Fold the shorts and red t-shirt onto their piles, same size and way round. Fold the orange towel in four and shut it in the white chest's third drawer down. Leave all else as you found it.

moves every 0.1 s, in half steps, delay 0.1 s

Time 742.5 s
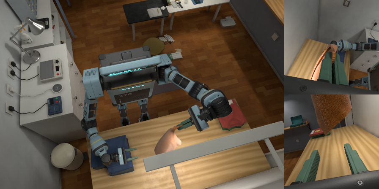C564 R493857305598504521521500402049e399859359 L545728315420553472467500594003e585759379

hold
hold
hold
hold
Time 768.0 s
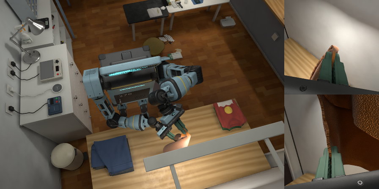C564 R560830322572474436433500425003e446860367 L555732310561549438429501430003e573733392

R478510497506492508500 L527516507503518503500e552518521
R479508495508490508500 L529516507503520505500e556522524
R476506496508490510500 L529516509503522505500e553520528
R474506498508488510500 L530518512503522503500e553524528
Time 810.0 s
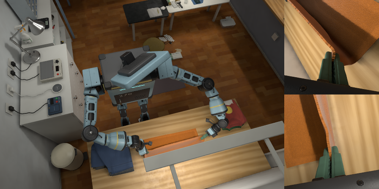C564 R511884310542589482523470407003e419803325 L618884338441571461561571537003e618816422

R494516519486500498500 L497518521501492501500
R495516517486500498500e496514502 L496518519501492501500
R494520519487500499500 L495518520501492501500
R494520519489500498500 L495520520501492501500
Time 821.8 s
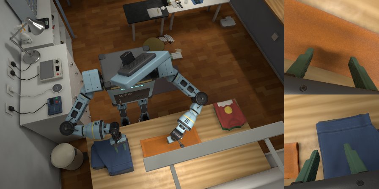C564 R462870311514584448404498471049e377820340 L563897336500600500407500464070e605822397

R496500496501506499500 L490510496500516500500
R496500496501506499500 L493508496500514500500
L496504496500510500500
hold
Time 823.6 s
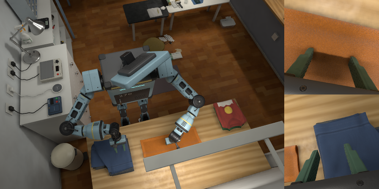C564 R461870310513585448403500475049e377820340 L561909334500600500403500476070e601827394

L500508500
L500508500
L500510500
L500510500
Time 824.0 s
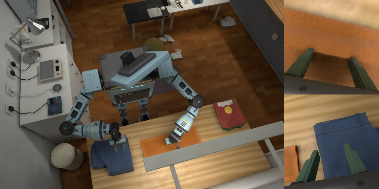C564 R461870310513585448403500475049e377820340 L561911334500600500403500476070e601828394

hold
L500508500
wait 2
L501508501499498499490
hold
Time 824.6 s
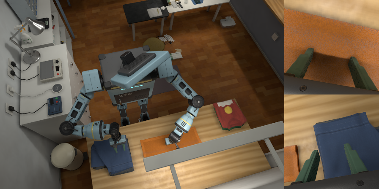C564 R461870310513585448403500475049e377820340 L561911334500600500403500476070e600829394

L500506500500500500500
hold
L501508501500500500490
hold
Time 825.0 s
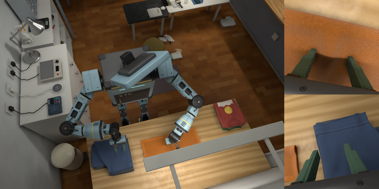C564 R461870310513585448403500475049e377820340 L560911334500600499403500476053e601829394

hold
hold
L502508504501500499490
hold
L501508501503500500497
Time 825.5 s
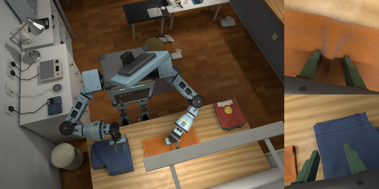C564 R461870310513585448403500475049e377820340 L560911334500600499403500476041e601829395

hold
L503508503500500500490
L503508503500500500490
hold
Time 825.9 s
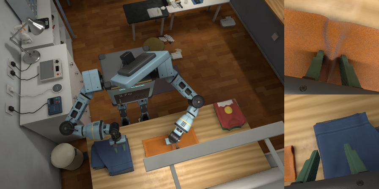C564 R461870310513585448403500475049e377820340 L560911334500600499403500476029e601829394

hold
L502510504501500499490
L502508504501500499490
hold
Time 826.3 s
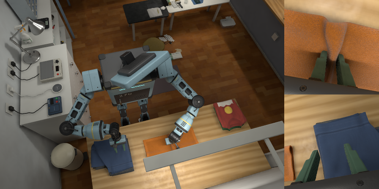C564 R461870310513585448403500475049e377820340 L560911334500600499403500476019e601829395

hold
L502510504500498500490
hold
L503508503501500499494
L503508503503500500494
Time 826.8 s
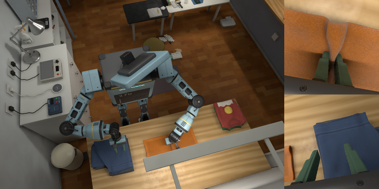C564 R461870310513585448403500475049e377820340 L560911334500600499403499475012e601829395

L502510504503500500495
L502510504501500499495
L502508504501500499495
hold
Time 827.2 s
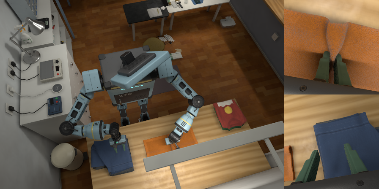C564 R461870310513585448403500475049e377820340 L560911334500600499403500476010e601829395

hold
L503500503
L503492503
L501486501
L499480501
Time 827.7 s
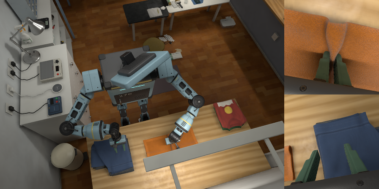C564 R461870310513585448403500475049e377820340 L561910334500600500403500476010e601828395

L499476501
L500472500
L501470499
L501470499
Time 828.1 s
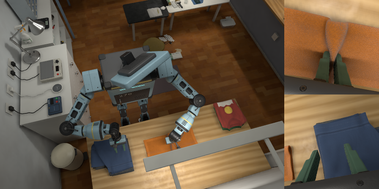C564 R461870310513585448403500475049e377820340 L561905335500600500403500476010e602826395

L500470500
L500468500
L500466500
L500464500501498499500
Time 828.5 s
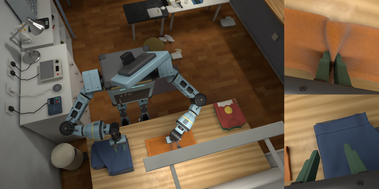C564 R461870310513585448403500475049e377820340 L561898334500600500403500476010e604824395

L500466500
L500464500
L500462500
L500462500e508478500
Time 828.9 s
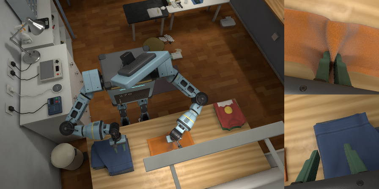C564 R461870310513585448403500475049e377820340 L561890334501600500403501475010e605821395

L500460500
L500460500
L500460500
L500460500
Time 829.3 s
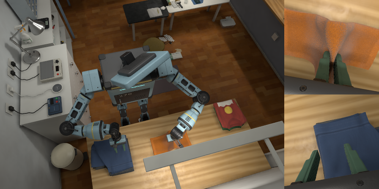C564 R461870310513585448403500475049e377820340 L561882334501600500403501475010e607816395

L500460500
L500460500
L500460500
L500460500
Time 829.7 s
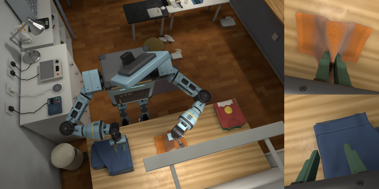C564 R461870310513585448403500475049e377820340 L561873334501600500403501475010e608813395

L500460500
L500462500
L500462500
L500462500
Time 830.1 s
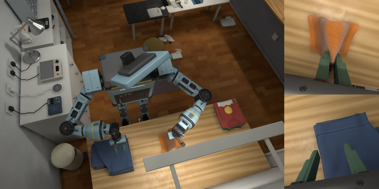C564 R461870310513585448403500475049e377820340 L561864334501600500403501475010e608810395

L500462500e503478497
L499464499501498501500e501478496
L500466500
L500468500
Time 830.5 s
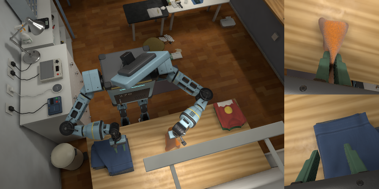C564 R461870310513585448403500475049e377820340 L561856334500600500403500475010e609806394

L500468500
L500468500
L500472500
L500472500
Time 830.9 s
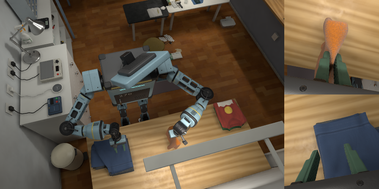C564 R461870310513585448403500475049e377820340 L561849334500600501403500475010e609803394

L500474500
L500476500
L499480499
L500482500
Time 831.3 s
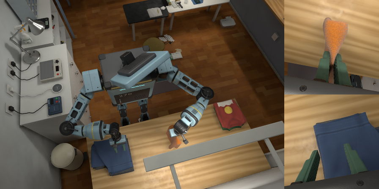C564 R461870310513585448403500475049e377820340 L561844334500600501403500475010e609801393

L500488500
hold
hold
hold
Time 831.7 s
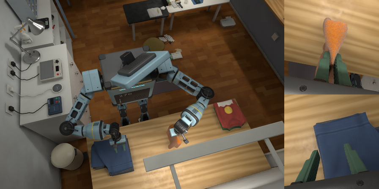C564 R461870310513585448403500475049e377820340 L561841334500600501403500475010e609800393

hold
hold
hold
hold
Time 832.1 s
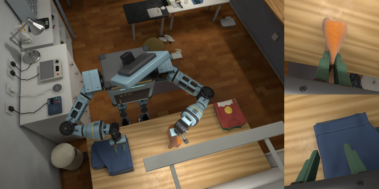C564 R461870310513585448403500475049e377820340 L561841334500600501403500475010e609800393

hold
hold
hold
hold
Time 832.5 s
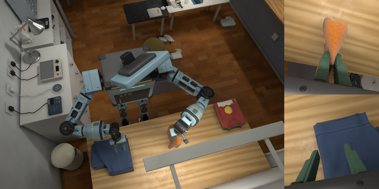C564 R461870310513585448403500475049e377820340 L561841334500600501403500475010e609800393

hold
hold
hold
hold
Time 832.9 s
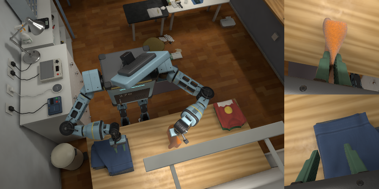C564 R461870310513585448403500475049e377820340 L561841334500600501403500475010e609800393

hold
hold
hold
hold
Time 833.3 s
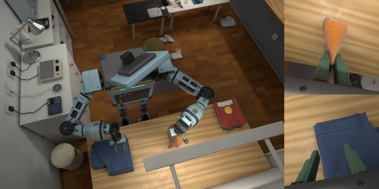C564 R461870310513585448403500475049e377820340 L561841334500600501403500475010e609800393

hold
hold
hold
hold
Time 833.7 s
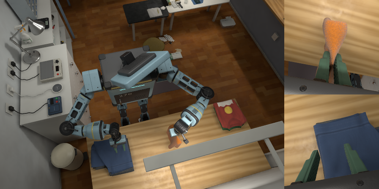C564 R461870310513585448403500475049e377820340 L561841334500600501403500475010e609800393

hold
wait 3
B494500500
B481500500
B465500500
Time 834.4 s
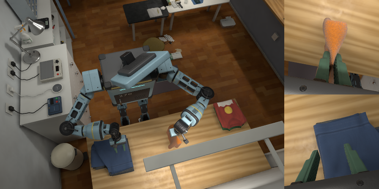C564 R461870310513585448403500475049e377820340 L561841334500600501403500475010e608800394

B453500500
B447500500
B450500500
B461500500
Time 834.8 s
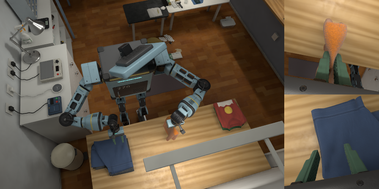C564 R456870328513585448403500475049e373820358 L556841353500600501403500475010e604800411

B477500500
B492500499
B499499496
B499499489
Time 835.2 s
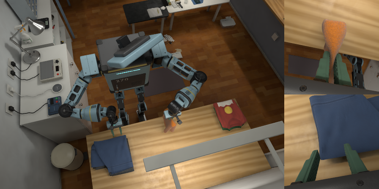C564 R453870340513584448403500476049e370820369 L553841365500600500403500475010e601800423

B495499481
B491499474
B488498468
L500500500 B486497462
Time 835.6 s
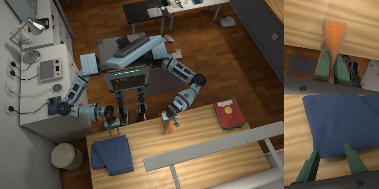C564 R447870342510585448402500480049e365820376 L548841361500600501402500480010e598800417

B484497456
B482497450
B481497445
L501498503500504500500 B479497440
